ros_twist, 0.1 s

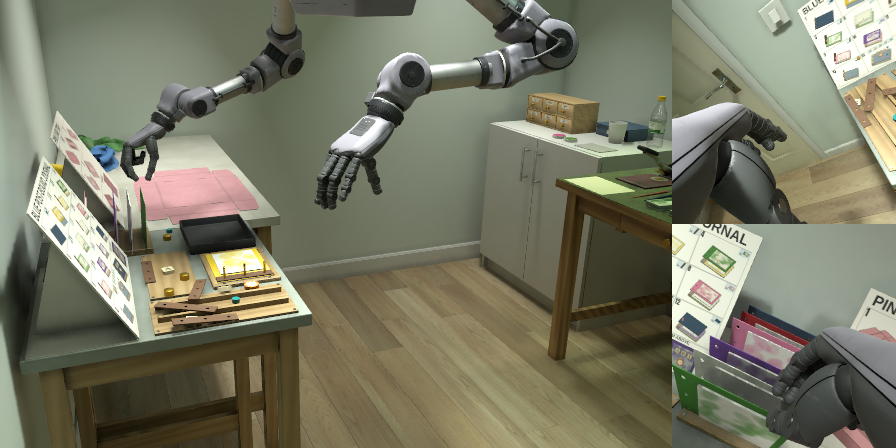R 358 -400 159, 12 24 -96, 97 -25 6, 15, tips 15 32 124, 22 62 125, 5 62 125, -11 40 66, -27 38 59. L 217 314 266, 0 0 -100, -100 0 0, 96, tips 15 12 123, 26 -105 124, 5 -106 125, -16 -106 122, -40 -102 103. Base. Camera 852 1195 595, -53 -78 -33, -82 57 0

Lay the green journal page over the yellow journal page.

right_twist: {linear: {x: 0.014, y: -0.011, z: -0.109}, angular: {x: 0.01, y: -0.07, z: 0.09}}
right_gripper: {position: 0.015}
right_thumb: {thumb_x: 0.000, thumb_y: 0.000, thumb_z: 0.000}
right_index: {index_x: 0.000, index_y: 0.000, index_z: 0.000}
right_middle: {middle_x: 0.000, middle_y: 0.000, middle_z: 0.000}
right_ring: {ring_x: 0.000, ring_y: 0.000, ring_z: 0.000}
right_little: {little_x: 0.000, little_y: 0.000, little_z: 0.000}
left_twist: {linear: {x: 0.000, y: 0.000, z: 0.000}, angular: {x: 0.00, y: 0.00, z: 0.00}}
left_gripper: {position: 0.096}
left_thumb: {thumb_x: 0.000, thumb_y: 0.000, thumb_z: 0.000}
left_index: {index_x: 0.000, index_y: 0.000, index_z: 0.000}
left_middle: {middle_x: 0.000, middle_y: 0.000, middle_z: 0.000}
left_ring: {ring_x: 0.000, ring_y: 0.000, ring_z: 0.000}
left_little: {little_x: 0.000, little_y: 0.000, little_z: 0.000}
cmd_vel: {linear: {x: 0.000, y: 0.000}, angular: {z: 0.00}}
